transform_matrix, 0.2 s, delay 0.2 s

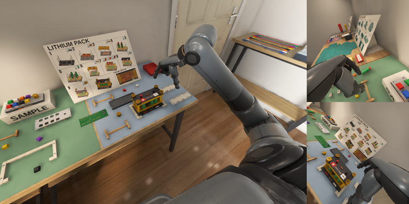R 517 -265 167, 1 1 -100, 92 40 1, 71, tips 17 -13 122, 29 105 124, 6 44 75, -13 40 67. L 604 448 144, 36 2 -93, 22 -97 7, 15, tips 17 -25 124, 25 -68 125, 6 -44 75, -13 -40 67. Base. Camera 124 -32 504, 63 -27 -73, -40 -92 0
right matrix: -0.400 0.916 0.006 0.517 0.916 0.400 0.012 -0.265 0.009 0.010 -1.000 0.167; gripper: 0.071; thumb: 0.017 -0.013 0.122; index: 0.029 0.105 0.124; middle: 0.006 0.044 0.075; ring: -0.013 0.040 0.067
left matrix: 0.907 0.219 0.360 0.604 0.229 -0.973 0.016 0.448 0.354 0.068 -0.933 0.144; gripper: 0.015; thumb: 0.017 -0.025 0.124; index: 0.025 -0.068 0.125; middle: 0.006 -0.044 0.075; ring: -0.013 -0.040 0.067
base: 0.000 0.000 0.000

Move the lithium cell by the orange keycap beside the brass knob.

right index: 0.029 0.105 0.123; ring: -0.013 0.041 0.067
left matrix: 0.791 0.490 0.367 0.606 0.490 -0.866 0.100 0.514 0.367 0.101 -0.925 0.096; thumb: 0.017 -0.024 0.124; index: 0.026 -0.068 0.125; ring: -0.013 -0.041 0.067
